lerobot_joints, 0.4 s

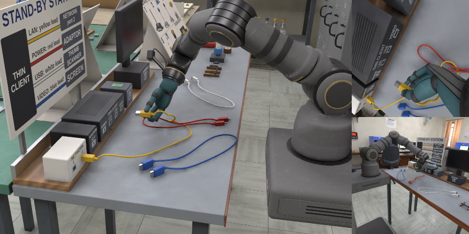R joints -12 56 -60 99 85 92 30, 492 -85 73, 33 92 -20, 4 -22 -97, 8, tips 13 27 104, 18 48 105, 3 48 105. Torso joints 517. Base. Camera 253 924 552, 14 -89 -43, -99 -17 2
{"j1.pos": -12.1, "j2.pos": 55.9, "j3.pos": -60.1, "j4.pos": 99.2, "j5.pos": 84.8, "j6.pos": 91.5, "j7.pos": 29.9, "grip.pos": 10, "thumb_x.pos": 12.8, "thumb_y.pos": 27.4, "thumb_z.pos": 104.4, "index_x.pos": 18.1, "index_y.pos": 48.4, "index_z.pos": 105.0, "middle_x.pos": 3.5, "middle_y.pos": 48.0, "middle_z.pos": 105.3, "t1.pos": 516.6, "forward.pos": 0.0, "left.pos": 0.0, "turn_left.pos": 0.0}

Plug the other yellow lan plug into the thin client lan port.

{"j1.pos": -5.2, "j2.pos": 60.2, "j3.pos": -53.1, "j4.pos": 94.9, "j5.pos": 88.0, "j6.pos": 96.3, "j7.pos": 38.2, "grip.pos": 0, "thumb_x.pos": 13.9, "thumb_y.pos": 40.0, "thumb_z.pos": 100.7, "index_x.pos": 17.5, "index_y.pos": 41.6, "index_z.pos": 102.5, "middle_x.pos": 3.5, "middle_y.pos": 43.1, "middle_z.pos": 102.4, "t1.pos": 516.6, "forward.pos": 0.2, "left.pos": 0.0, "turn_left.pos": 0.0}
